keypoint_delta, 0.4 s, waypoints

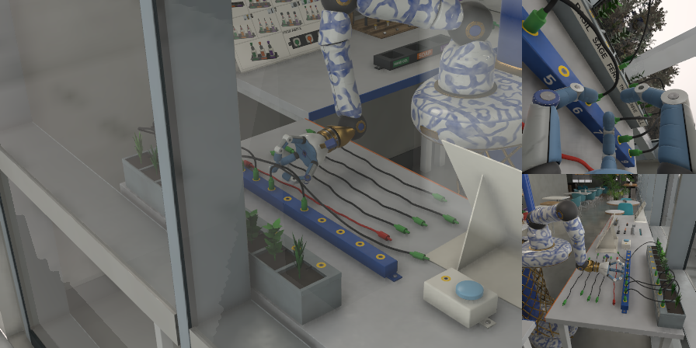R -8 937 1784, -78 14 -61, -59 -50 64, 35, tips 0 -25 133, 23 13 132, -22 12 132. Base. Camera 1013, -2 47 88, 100 5 0

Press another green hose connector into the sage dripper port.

R550472525517515492503522497t500500500i500500500m500500500 B500500500
